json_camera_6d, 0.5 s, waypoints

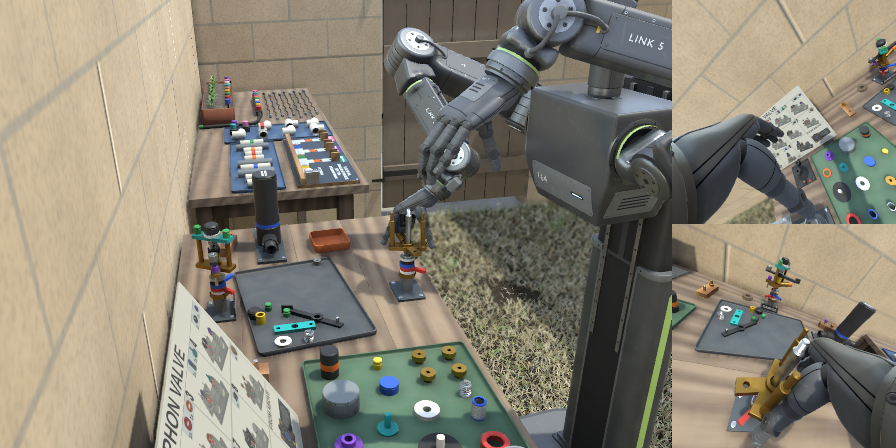R 150 38 1280, -4 99 13, -98 -7 21, 62, tips 13 -12 103, 13 90 104, 6 37 61, -9 34 56, -18 33 48. L 157 -70 773, 3 91 41, 96 -14 26, 81, tips 13 10 103, 18 -89 104, 3 -90 105, -11 -90 102, -24 -88 86. Base. Camera 1522, -3 -91 -40
{"right": {"position": [0.150, 0.038, 1.280], "rotation": [-0.218, 0.123, -0.968, -0.975, -0.066, 0.211], "gripper": 0.062, "thumb": [0.013, -0.012, 0.103], "index": [0.013, 0.090, 0.104], "middle": [0.006, 0.037, 0.061], "ring": [-0.009, 0.034, 0.056], "little": [-0.018, 0.033, 0.048]}, "left": {"position": [0.157, -0.070, 0.773], "rotation": [-0.292, -0.380, 0.877, 0.956, -0.145, 0.256], "gripper": 0.081, "thumb": [0.013, 0.010, 0.103], "index": [0.018, -0.089, 0.104], "middle": [0.003, -0.090, 0.105], "ring": [-0.011, -0.090, 0.102], "little": [-0.024, -0.088, 0.086]}, "base": [0.000, 0.000, 0.000]}

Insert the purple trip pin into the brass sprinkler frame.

{"right": {"position": [0.142, 0.015, 1.291], "rotation": [-0.206, 0.122, -0.971, -0.978, -0.062, 0.200], "gripper": 0.061, "thumb": [0.013, -0.012, 0.103], "index": [0.012, 0.090, 0.104], "middle": [0.006, 0.036, 0.062], "ring": [-0.009, 0.034, 0.056], "little": [-0.017, 0.032, 0.050]}, "left": {"position": [0.157, -0.070, 0.774], "rotation": [-0.292, -0.379, 0.878, 0.956, -0.144, 0.256], "gripper": 0.081, "thumb": [0.013, 0.010, 0.103], "index": [0.018, -0.089, 0.104], "middle": [0.003, -0.090, 0.105], "ring": [-0.011, -0.090, 0.102], "little": [-0.024, -0.088, 0.086]}, "base": [0.000, -0.001, 0.000]}
